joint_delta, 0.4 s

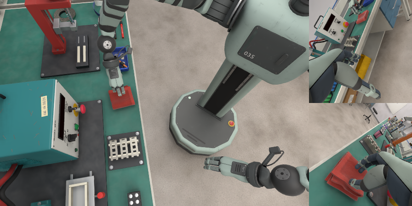R joints 125 38 -38 100 -55 -17 -82, 396 -404 55, 2 3 -100, 66 75 4, 25, tips 13 20 104, 20 58 105, 5 58 105, -8 34 56. L joints 127 30 28 114 3 -13 -83, 446 90 121, 0 -1 -100, -26 96 -1, 81, tips 13 10 103, 18 -89 104, 3 -89 105, -11 -90 102. Torso joints 734. Camera 637 -78 760, -35 -22 -91, -58 81 3

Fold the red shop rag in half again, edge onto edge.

R451581515434454451452496t500502500i500498500m500498500r500500501
